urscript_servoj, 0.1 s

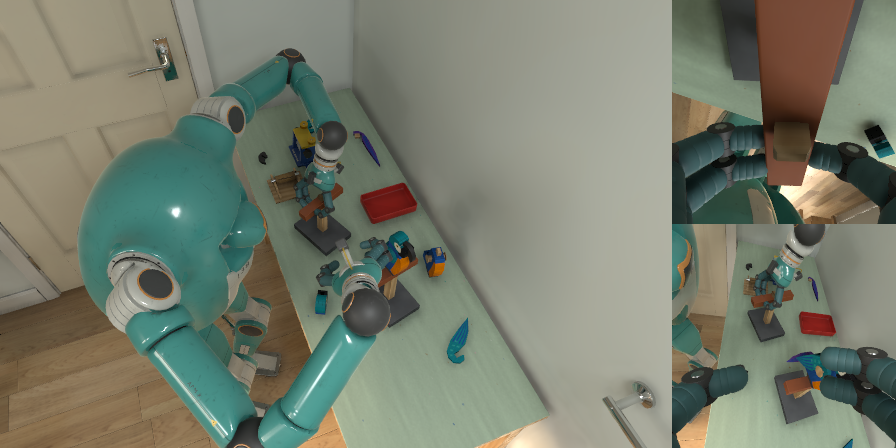R joints 69 53 -16 107 120 -88 34, 397 -74 397, -21 79 -58, 84 45 30, 49, tips 0 -34 131, 12 33 132, -12 33 132. L joints 34 79 -27 139 -84 82 24, 250 224 137, -22 -29 -93, 79 -61 1, 22, tips 0 22 129, 12 -17 130, -12 -17 130. Torso joints 458. Base. Camera 465 -626 1249, -10 59 -80, 99 16 -1
servoj([1.2030, 0.9251, -0.2817, 1.8741, 2.0945, -1.5349, 0.5854]) # right
rq_move(156) # right
set_thumb([0.000, -0.034, 0.131]) # right
set_index([0.012, 0.033, 0.132]) # right
set_middle([-0.012, 0.033, 0.132]) # right
servoj([0.5880, 1.3817, -0.4709, 2.4256, -1.4673, 1.4378, 0.4203]) # left
rq_move(210) # left
set_thumb([0.000, 0.022, 0.129]) # left
set_index([0.012, -0.017, 0.130]) # left
set_middle([-0.012, -0.017, 0.130]) # left
set_torso([0.458])
set_base([0.000, 0.000, 0.0000])

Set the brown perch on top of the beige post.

rq_move(154) # right
servoj([0.5892, 1.3830, -0.4687, 2.4220, -1.4623, 1.4387, 0.4162]) # left
rq_move(206) # left
set_thumb([0.000, 0.023, 0.129]) # left
set_index([0.012, -0.019, 0.130]) # left
set_middle([-0.012, -0.019, 0.130]) # left
